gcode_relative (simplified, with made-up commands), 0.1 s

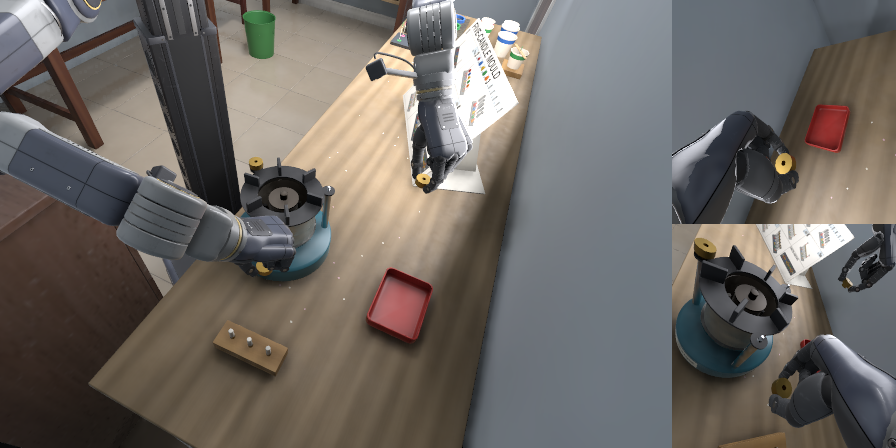R 542 -100 143, 0 0 -100, -9 100 0, 10, tips 16 29 124, 15 64 125, 6 45 63, -10 43 56, -22 42 51. L 564 201 215, 0 0 -100, -98 19 0, 10, tips 15 -30 124, 15 -65 125, 7 -45 63, -10 -43 56, -22 -42 51. Base. Camera 847 -221 649, -48 41 -77, 55 83 10

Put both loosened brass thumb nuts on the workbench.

T1 G91 G1 X1.5 Y-0.6 Z-21.3 A0.0 B0.2 C-0.4 S0.0
T2 G91 G1 X11.6 Y13.7 Z-15.0 A0.1 B0.0 C-0.2 S0.0
